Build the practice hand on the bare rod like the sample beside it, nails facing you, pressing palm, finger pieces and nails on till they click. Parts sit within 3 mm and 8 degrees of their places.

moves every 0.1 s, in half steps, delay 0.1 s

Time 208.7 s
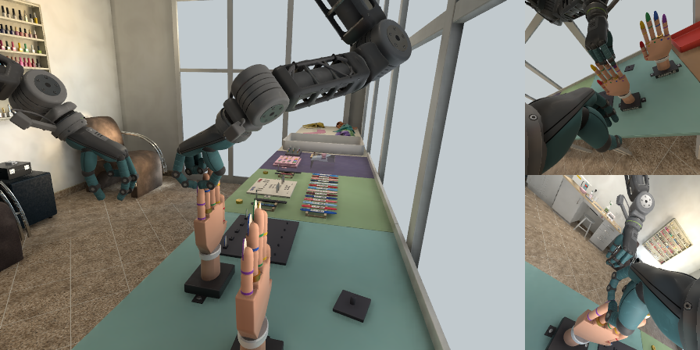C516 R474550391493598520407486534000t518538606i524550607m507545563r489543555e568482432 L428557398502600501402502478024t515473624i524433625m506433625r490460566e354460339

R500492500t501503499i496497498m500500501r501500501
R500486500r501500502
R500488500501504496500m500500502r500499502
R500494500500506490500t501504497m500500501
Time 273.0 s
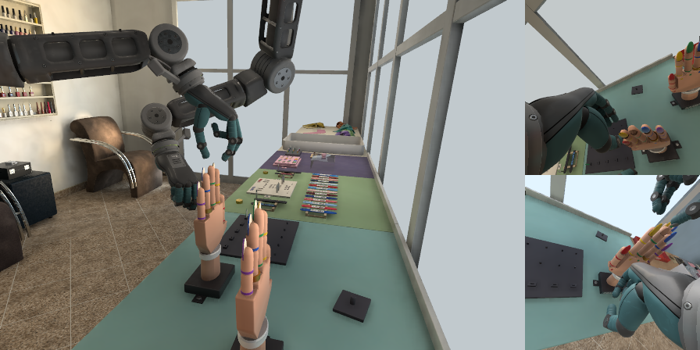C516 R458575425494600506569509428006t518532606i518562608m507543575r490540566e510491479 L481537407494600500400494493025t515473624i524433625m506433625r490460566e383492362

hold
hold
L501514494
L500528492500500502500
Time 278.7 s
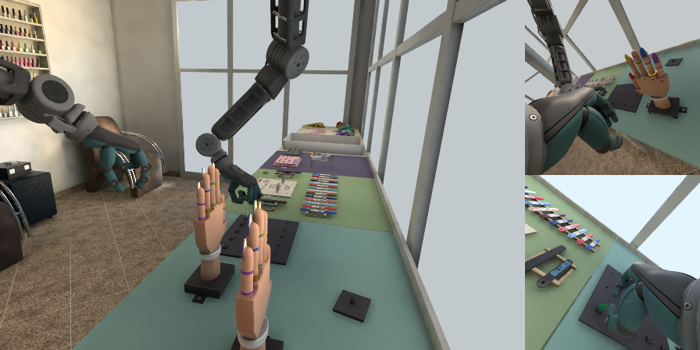C516 R492594478505600498597495475006t518532606i518562608m507543575r490540566e521481494 L433556409509599508421512440025t516474624i523433625m506434626r490460566e362468329

hold
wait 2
L502500500
hold
L502500500
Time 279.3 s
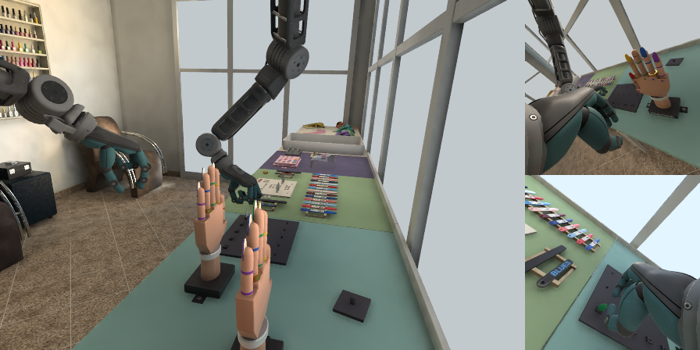C516 R492594478505600498597494475006t518532606i518562608m507543575r490540566e521481494 L433556409509599508421512440025t516474624i523433625m506434626r490460566e362468329

hold
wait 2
R502514500502504500500
R502528502504508499500
R502532502504506499500
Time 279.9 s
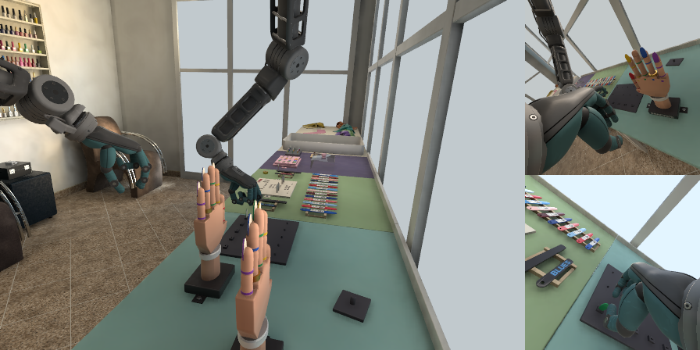C516 R492596479505600499596494473006t518532606i518562608m507543575r490540566e521482493 L433556409509599508421512440025t516474624i523433625m506434626r490460566e362468329

R502528500t500505500i500495500
R504518499502502500500
R502508500
R500504502500500500500i501495500
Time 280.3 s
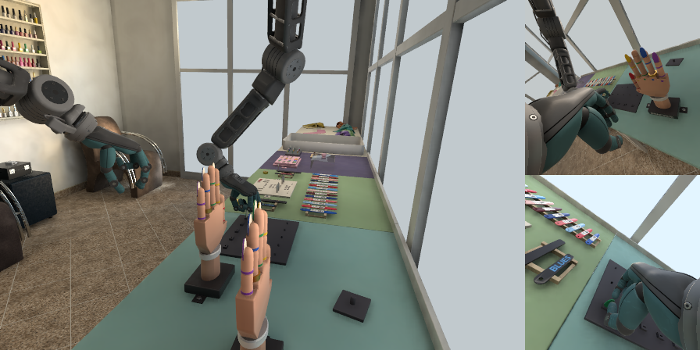C516 R492601478506600500595495470000t518535606i518558608m507543575r490540566e518484490 L433556409509599508421512440025t516474624i523433625m506434626r490460566e362468329

Rt500501500i501495500
Rt500501500i501495500
Rt500498500i500499500
Rt500502498i500497498m500500498r500500499
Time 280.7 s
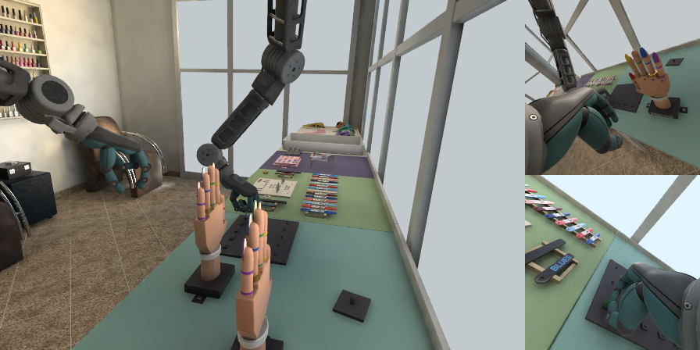C516 R492601479506600500595494470000t518537606i519553608m507543575r490540566e518485490 L433556409509599508421512440025t516474624i523433625m506434626r490460566e362468329

Rt501506497i501494497m500500497r500500497
R500494500t501507497i501493497m500500497
R499472494i501495497m500500497r500500497
R495448487t500506497i501494496m500500497r500500497e522474528
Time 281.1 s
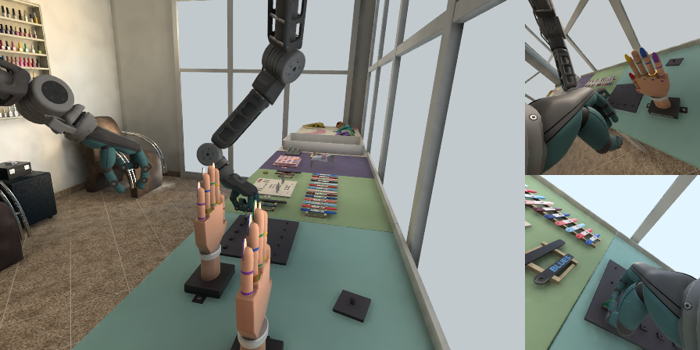C516 R493600478506600500595494470000t518538605i519551607m507543572r490540563e518484490 L433556409509599508421512440025t516474624i523433625m506434626r490460566e362468329

R488426464500498500500m500500497
R481414437m500500497r500500497
R477410417498498500500m500500497r500501497
R475410409
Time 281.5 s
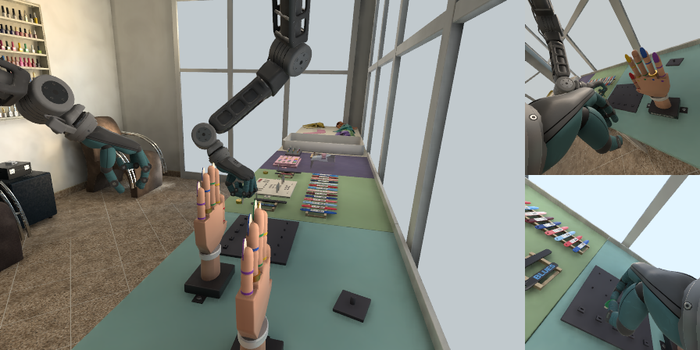C516 R489583468505600500596495471000t518538605i519551607m507543568r490540560e523479495 L433556409509599508421512440025t516474624i523433625m506434626r490460566e362468329

R472412404498498500500m500500497r500501498
R471416402
R473418399m500500497r500501498
R473420397500498498500
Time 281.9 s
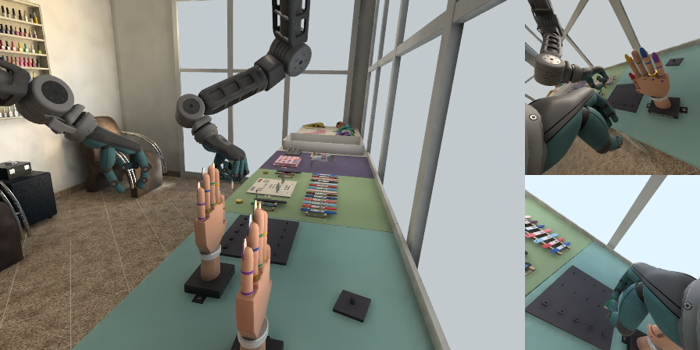C516 R484564448505600499596495473000t518538605i519551607m507543565r490542557e523479496 L433556409509599508421512440025t516474624i523433625m506434626r490460566e362468329

R472422395m500501499r500501499
R472424394498498500500e427516483
R474426393e402502490
R474432395498498500500e390498480
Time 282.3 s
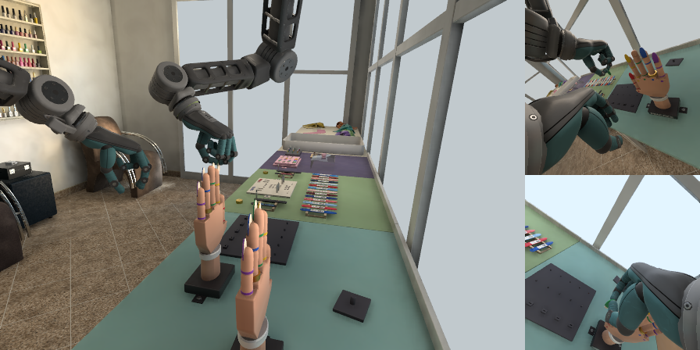C516 R478547424504600499597495474000t517538605i519551607m507544563r490543556e512484491 L433556409509599508421512440025t516474624i523433625m506434626r490460566e362468329

R480444396498496500500e402506463
R488460404e413506457
R501490434e446504466
R508516468
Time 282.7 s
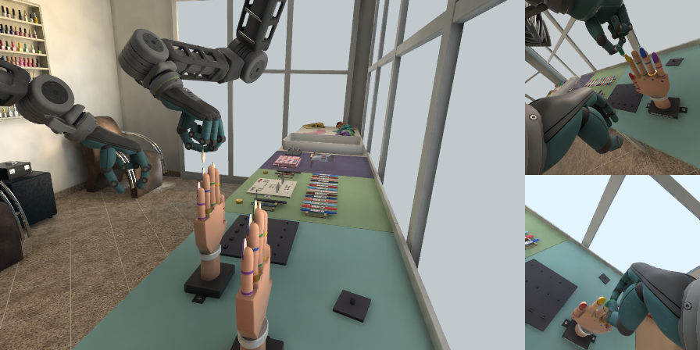C516 R475536403504600499597496476000t517538605i519551607m507544563r490543556e491484484 L433556409509599508421512440025t516474624i523433625m506434626r490460566e362468329

R510518488
R503508495
hold
hold
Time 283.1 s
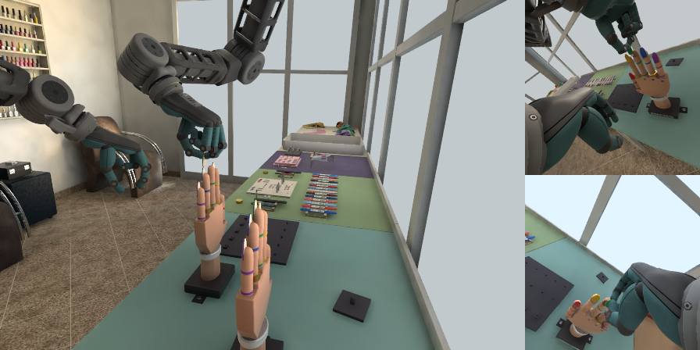C516 R476539400504600498597495476000t517538605i519551607m507544563r490543556e489485481 L433556409509599508421512440025t516474624i523433625m506434626r490460566e362468329

R506502499500492500500
R510504498502486500500
R511506496502486500500
R510504498502488500500
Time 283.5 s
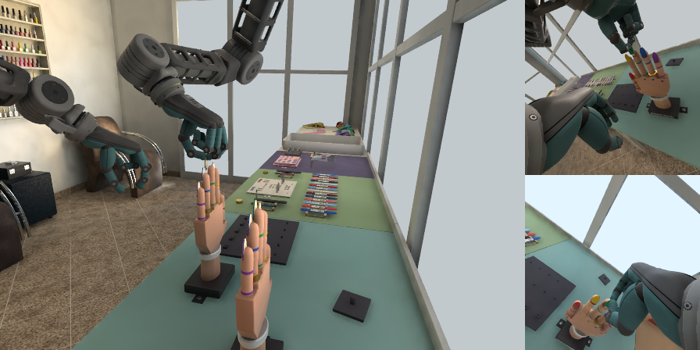C516 R477539400505600499598495482000t517538605i519551607m507544563r490543556e488486480 L433556409509599508421512440025t516474624i523433625m506434626r490460566e362468329

R506502499502492500500
hold
hold
hold
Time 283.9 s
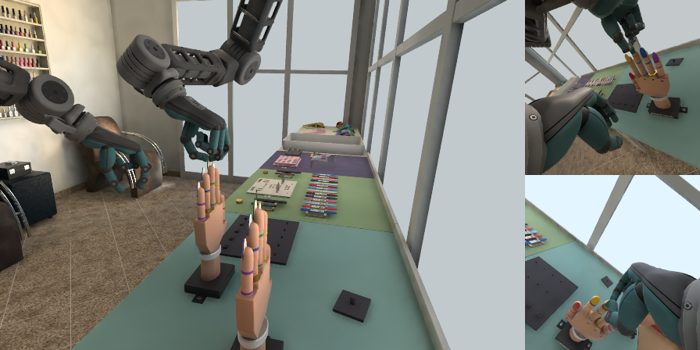C516 R478540399505600500599495487000t517538605i519551607m507544563r490543556e486486479 L433556409509599508421512440025t516474624i523433625m506434626r490460566e362468329

R500502500498504498500
R500504500497510496500
R500504500497512496500
R500502500500510498500
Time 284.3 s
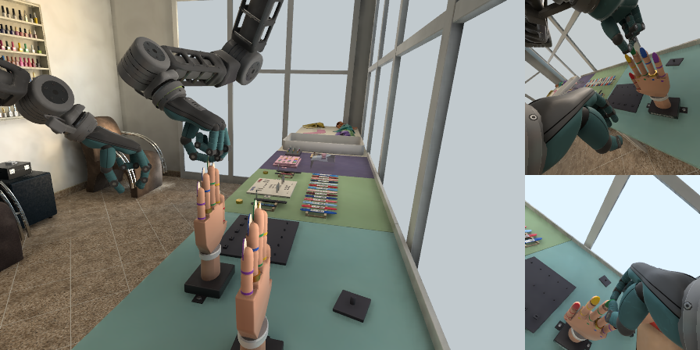C516 R478540399506600499598494482000t517538605i519551607m507544563r490543556e487486479 L433556409509599508421512440025t516474624i523433625m506434626r490460566e362468329

R500502500500506498500
hold
hold
hold
hold
